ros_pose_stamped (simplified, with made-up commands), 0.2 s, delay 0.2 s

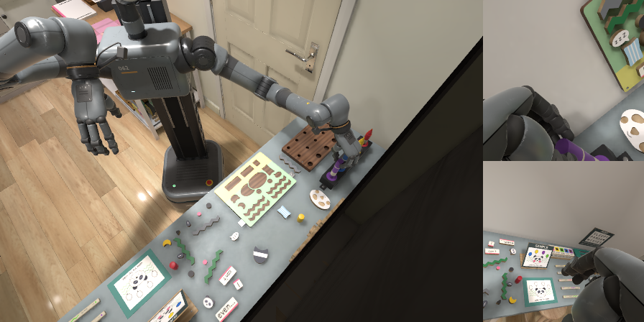R 498 2 462, 0 0 -100, 100 0 0, 96, tips 17 -13 122, 29 106 123, 6 107 125, -18 107 121. L 474 695 160, 0 0 -100, -79 -61 0, 13, tips 16 -31 123, 25 -60 124, 6 -61 124, -14 -43 57. Base. Camera 935 311 967, -53 2 -85, 8 100 -3
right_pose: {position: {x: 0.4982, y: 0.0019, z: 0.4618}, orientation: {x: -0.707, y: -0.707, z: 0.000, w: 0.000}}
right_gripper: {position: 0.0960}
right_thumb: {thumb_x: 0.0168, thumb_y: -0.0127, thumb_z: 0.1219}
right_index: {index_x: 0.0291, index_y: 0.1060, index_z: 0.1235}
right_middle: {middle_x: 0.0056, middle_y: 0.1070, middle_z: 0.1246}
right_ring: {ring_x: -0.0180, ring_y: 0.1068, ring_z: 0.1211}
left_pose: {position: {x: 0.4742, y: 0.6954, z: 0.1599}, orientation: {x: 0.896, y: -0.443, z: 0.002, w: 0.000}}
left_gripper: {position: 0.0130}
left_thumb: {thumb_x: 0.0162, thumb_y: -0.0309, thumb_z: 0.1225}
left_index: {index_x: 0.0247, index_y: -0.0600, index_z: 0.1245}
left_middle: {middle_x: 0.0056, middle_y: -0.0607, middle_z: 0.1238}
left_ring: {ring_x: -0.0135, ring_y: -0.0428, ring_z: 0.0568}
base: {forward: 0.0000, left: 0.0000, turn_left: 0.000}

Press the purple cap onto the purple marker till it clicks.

right_pose: {position: {x: 0.4983, y: 0.0021, z: 0.4615}, orientation: {x: -0.707, y: -0.707, z: 0.000, w: 0.000}}
left_pose: {position: {x: 0.4740, y: 0.6955, z: 0.1548}, orientation: {x: 0.896, y: -0.443, z: 0.002, w: 0.001}}
left_gripper: {position: 0.0000}
left_thumb: {thumb_x: 0.0198, thumb_y: -0.0585, thumb_z: 0.1115}
left_index: {index_x: 0.0237, index_y: -0.0447, index_z: 0.1187}
left_middle: {middle_x: 0.0056, middle_y: -0.0472, middle_z: 0.1184}
left_ring: {ring_x: -0.0134, ring_y: -0.0428, ring_z: 0.0567}
base: {forward: 0.0003, left: 0.0000, turn_left: 0.000}
